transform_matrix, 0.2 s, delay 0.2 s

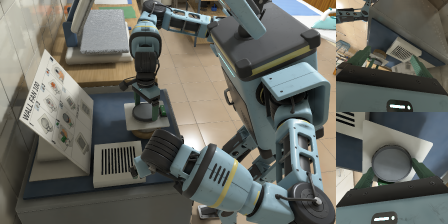R 443 -23 958, 0 0 -100, 50 -87 0, 101. L 454 318 1030, -2 -53 -85, 96 24 -17, 110. Base. Camera 532 822 1630, -16 -76 -62, -98 17 4
right matrix: 0.866 0.500 -0.001 0.443 0.500 -0.866 0.002 -0.023 0.000 -0.002 -1.000 0.958; gripper: 0.101
left matrix: -0.292 0.956 -0.016 0.454 0.812 0.239 -0.532 0.318 -0.505 -0.169 -0.847 1.030; gripper: 0.110
base: 0.000 0.000 0.000

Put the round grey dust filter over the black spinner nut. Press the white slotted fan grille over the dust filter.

right matrix: 0.866 0.500 0.000 0.443 0.500 -0.866 0.003 -0.023 0.001 -0.003 -1.000 0.958; gripper: 0.091
left matrix: -0.174 0.983 -0.053 0.477 0.914 0.142 -0.380 0.291 -0.366 -0.115 -0.923 1.011
